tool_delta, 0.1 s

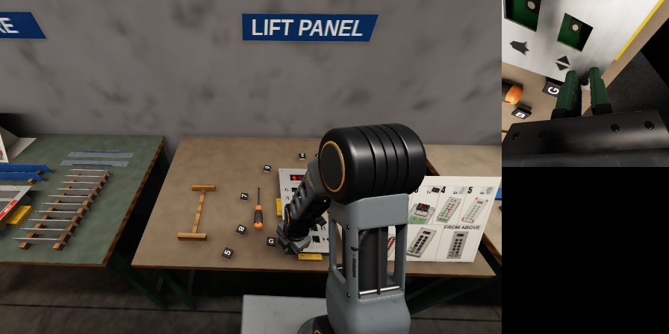R 129 706 322, -1 100 1, 56 1 -83, 15. Base. Camera 758, 0 72 70, 100 0 0

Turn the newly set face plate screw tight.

R500500500499500440500
